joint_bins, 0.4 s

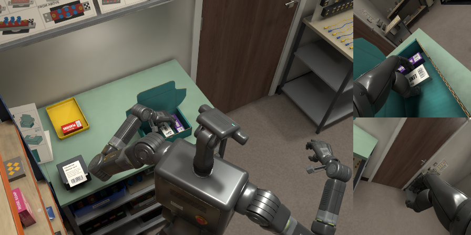R joints 13 45 5 108 76 -61 -26, 485 -304 1014, 34 25 -91, 73 54 42, 28, tips 15 26 124, 21 68 125, 4 68 125, -13 69 122, -28 71 109. L joints -20 40 23 120 65 -69 -27, 335 362 893, 8 -4 -100, -86 50 -9, 55, tips 15 -12 124, 24 -81 125, 6 -82 126, -10 -40 66, -21 -39 59. Torso joints 357. Base. Camera -584 -225 2360, 54 31 -78, 52 -86 2

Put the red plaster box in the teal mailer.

128 128 128 128 128 128 128 74 128 128 128 128 128 128 128 128 128 128 128 128 128 128 128 130 134 134 135 133 120 137 147 128 129 128 128 127 128 128 128 128 128 128 128 128 128 128 128 128 128 128
